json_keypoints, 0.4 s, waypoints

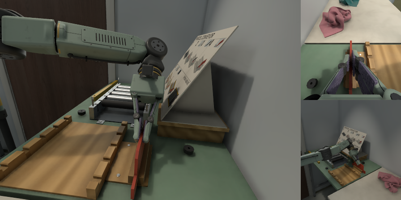R 891 -153 75, 3 -74 -67, -100 -4 -1, 6. Base. Camera 932 -431 268, -10 93 -36, 99 13 7
{"arm": {"points": [886.8, -64.9, 156.4, 903.7, -152.9, 75.5, 878.0, -153.9, 75.3]}, "base": [0.0, 0.0, 0.000]}

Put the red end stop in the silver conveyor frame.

{"arm": {"points": [886.9, -64.4, 158.4, 901.1, -152.5, 77.5, 880.9, -153.3, 77.4]}, "base": [0.1, -0.2, 0.000]}
